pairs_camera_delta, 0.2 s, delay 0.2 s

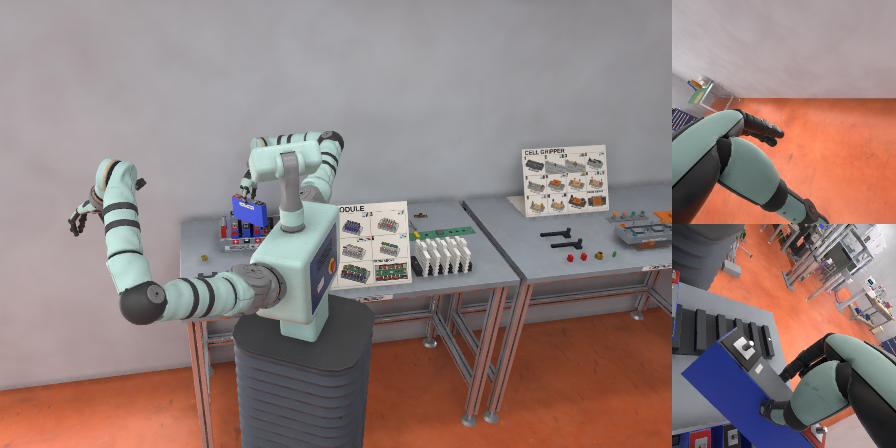R -323 -88 2146, -4 86 52, -55 42 -73, 12, tips 13 23 104, 13 57 105, 6 38 52. L -571 25 1374, -4 85 52, 95 19 -23, 81, tips 13 10 103, 18 -89 104, 3 -90 105. Base. Camera 1287, 4 -85 -52

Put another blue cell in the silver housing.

R: position x=+35 y=-32 z=+50 rotation rx=-0.9 ry=+24.3 rz=+15.0 grip=-12 thumb thumb_x=+0 thumb_y=+19 thumb_z=-6 index index_x=+3 index_y=-19 index_z=-6 middle middle_x=+0 middle_y=+0 middle_z=+1 | L: position x=+0 y=+0 z=-1 rotation rx=+0.1 ry=+0.0 rz=+0.0 | base forward=+0 left=+0 turn_left=+0.0
